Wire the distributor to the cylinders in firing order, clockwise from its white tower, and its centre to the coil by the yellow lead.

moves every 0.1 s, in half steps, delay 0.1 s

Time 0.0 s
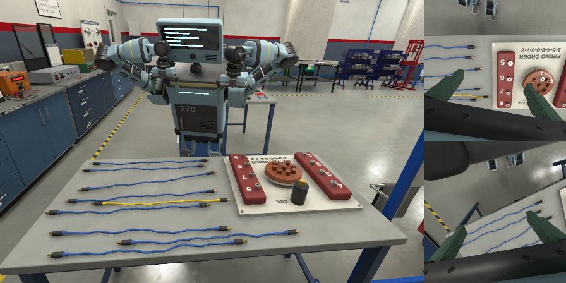C525 R439565535500600500599500488110e363525543 L524568499501600500599499488110e590515538

hold
B503501502
B512505507
B524510513
B536514520
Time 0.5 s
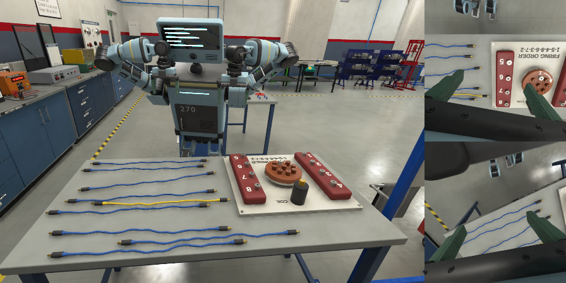C525 R440565534501600500599499489110e364525541 L525567499501600500599499489110e591515537

B545518525
B553522529
B557524532
B559525533
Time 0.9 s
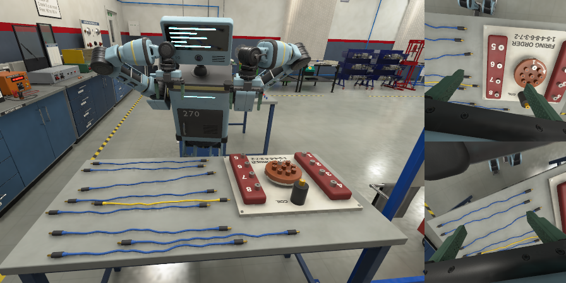C525 R450565512501600500600499496110e374525514 L537568482501600500600499496110e600515526

B558524533
B555523531
B550521528
B542517524
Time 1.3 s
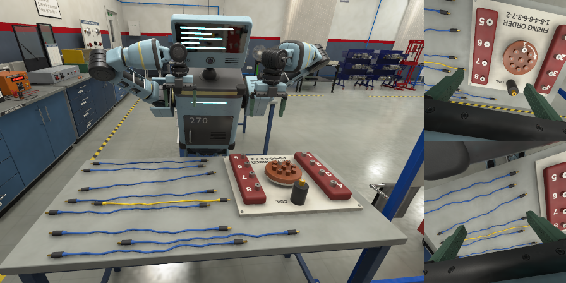C525 R469565480500600500600500507110e390525478 L559568460501600501600499506110e614515512

B532513519
B520508512
B509504505
hold
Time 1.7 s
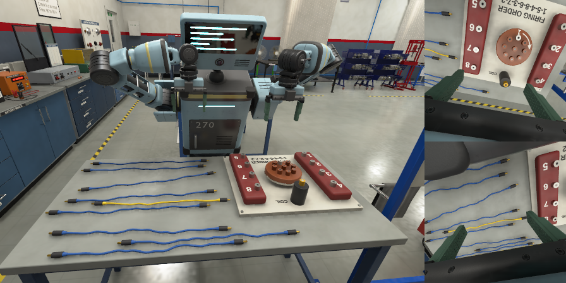C525 R479565466500600500599500512110e402525458 L569568451501600501599499511110e623515505

hold
hold
hold
hold
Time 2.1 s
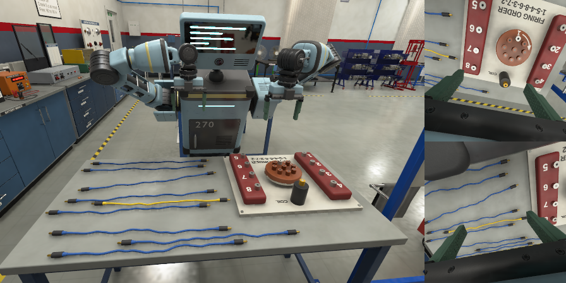C525 R478565467500600500599500512110e402525457 L569568452501600500599499511110e623515505

hold
hold
R496502498511506497497 L502508496494496515497
R493504496522512493500 L505516491490490533494
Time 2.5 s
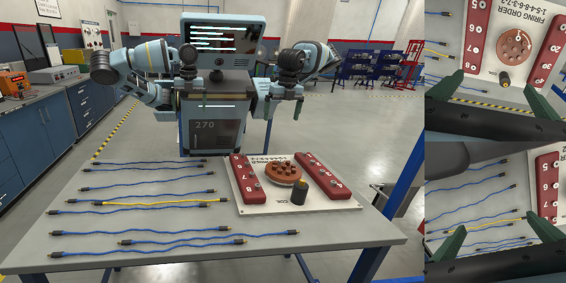C525 R478565467501600501599499511110e402525457 L569568452500600500599500511110e623515505

R494506495533518488495 L509518487484484548500
R497506492540524484494 L512514486477480558497
R500508491543528482500 L515506483472476562500
R503506490545532478497e461548505 L520496479470474563497
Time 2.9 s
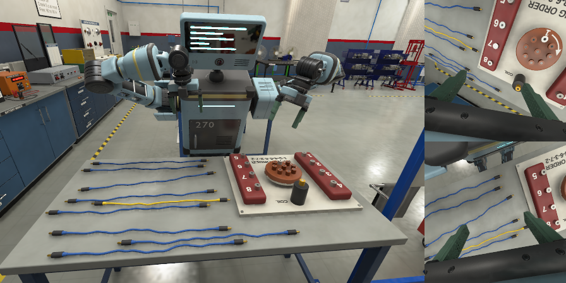C525 R477566465512596525599489495101e396533456 L570572449464592484590539521101e637530514

R509506487546536476500 L524486476466474561500
R514504482546538476497 L529478474461474559497
R520502479546544476500 L536470474455474556500
R527500474544548476500 L542464475455476553500
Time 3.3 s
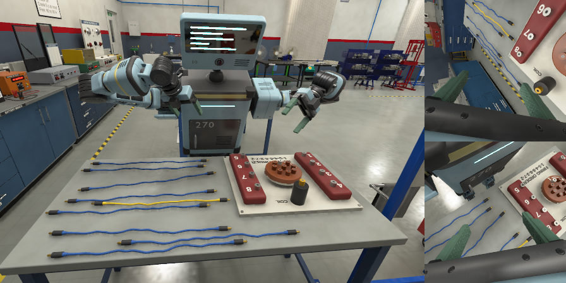C525 R479567462538579549591479463095e388544457 L575568444435560453559579519095e649558529

R534498466546552476500e469540516 L542458475453478548500
R535498458548554477495e470534518 L540454475451478542495
R537498450545556478500 L535454475451482533500e485570528
R538500443546558481497 L530456473452484527497
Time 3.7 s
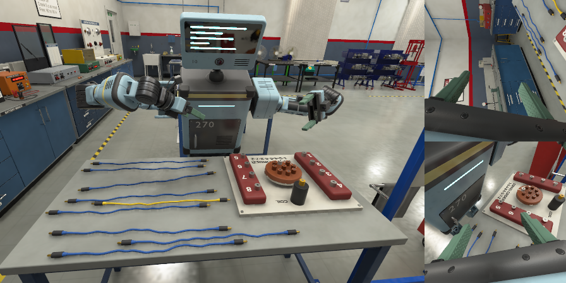C525 R486566455566555552569484430090e381553460 L582560439431520431530595497090e648583540

R539498437545558483500 L519456467453486521500
R537502433546556485497 L509460464456488516497
R532504433542552488500 L497464462461492507500
R527506435540550489500 L488468462465494502500
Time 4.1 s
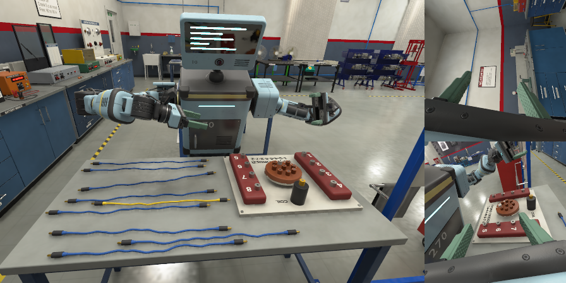C525 R495567440591528530528510405084e378560462 L587550431438480424516592463084e646592540

R521508437537546490497 L479472462470496498497
R516512438534542491500e500502500 L468476461475498492500
R514512438531540491497 L463478458479498489497
R510514438531542491500 L454480458480498487500
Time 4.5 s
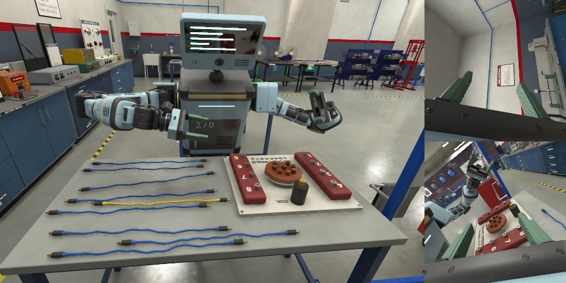C525 R499569426599516504498536407078e377562463 L581544423439466429520581445078e645597526

R506520436531542491500 L446484456480498483500
R503524434531542491497 L439486453481500479497e481498416
R498532425536548492500 L420492445482500470500e468502400
R492540415539554493497 L401498435482500461497
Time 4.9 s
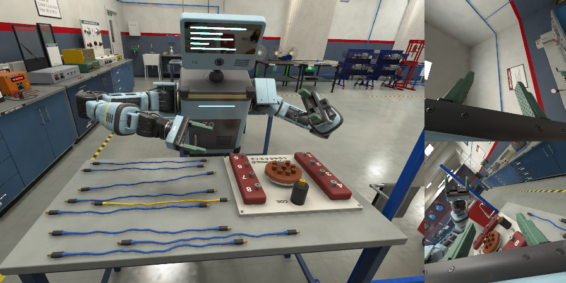C525 R500573412596512477474558423075e378562461 L569540413434464434530568433075e642597509

R482552408539558493500 L388514429482500452500
R473562405539562493497 L381532425483500442497
R464572409538564497500 L380556422485500434500
R455576414533566501497 L388574424489500429497
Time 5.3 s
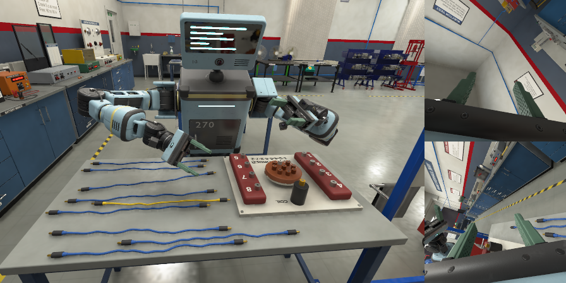C525 R497583395582518446454576455069e383558457 L547543400425479438549546426069e632594485

R447580423531564505500 L405594431494500425500
R445580433528560508497 L426610435495502423497
R440578442524556510500 L450624440499502423500e451460447
R435578451522554514497 L470632444504502423497e453460456
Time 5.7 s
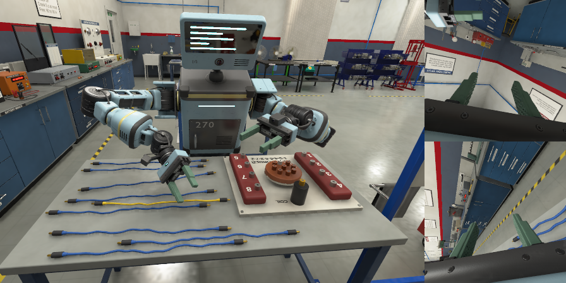C525 R485602376546538420440580504063e391555450 L525565383423521439563503422063e618587467

R433572459520552517500 L496634451505502424500e454466463
R432568465519550521500 L513638457510502424500e454472467
R431564473518548523500 L534638466512502425500e457476471
R430560479518546523495 L550632474516504425495e458480476
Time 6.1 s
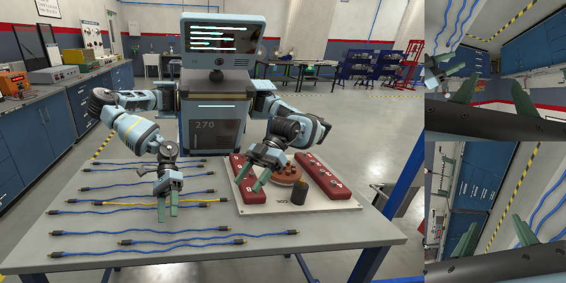C525 R470618368508554416439569538060e401555444 L525594373446561442554473421060e608580459

R431552485517544524500e539524477 L566622485520504427500e457480478
R432550492518542527497e536536478 L578616493522504428497e457484478
R432544496519542528500e540530480 L590606499526502428500
R435538500519540528497e546520481 L596594509530502430497
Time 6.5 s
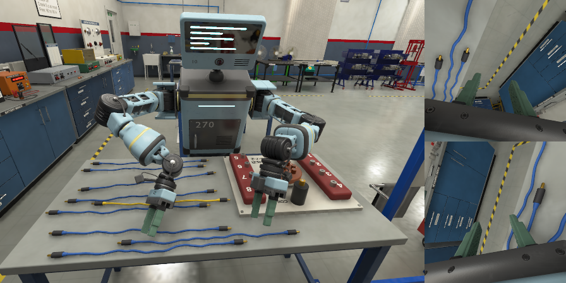C525 R455629365471562427445551565052e409560439 L540620369486588454532460414052e599576454

R441528505519540528500 L599574517531500431500
R444526512522540527497 L599564526533500432497
R450518515525538526500 L592548536537498433500
R457512518526538524497 L584534543538496436497
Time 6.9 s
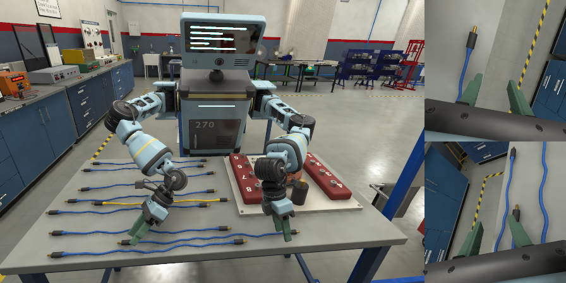C525 R442635366440563451459529587046e420564436 L562635373534591476514470406046e589576450

R469508520527538518500 L566518547538496439500
R479504519527534514497 L546508551538494443497
R487500516522528509500 L524500546532494456500
R495500513516522504500 L507498539525494465500
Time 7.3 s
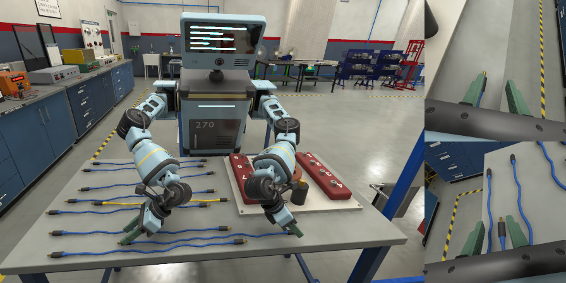C525 R437637370423561481481506598040e431570433 L575637383570571501509492401040e575579448

R500498509511514501500 L499498524515496479500
L496500512
hold
hold
